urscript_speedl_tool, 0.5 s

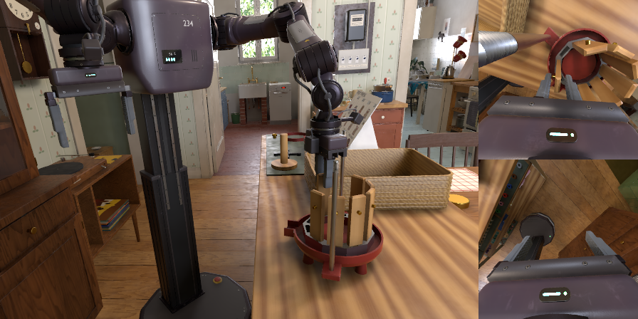R -272 110 544, 0 100 0, -75 0 -66, 110. L 192 286 675, 0 100 0, 25 0 -97, 28. Base. Camera 447, -2 31 95, 100 6 0

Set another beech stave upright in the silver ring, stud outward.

speedl(in_tool([-0.001, 0.000, 0.000, 0.00, 0.00, 0.00]), a=5) # right
rq_move(0) # right
speedl(in_tool([0.011, -0.029, -0.088, 0.02, 0.02, -0.03]), a=5) # left
rq_move(191) # left
set_base([0.000, 0.000, 0.000])
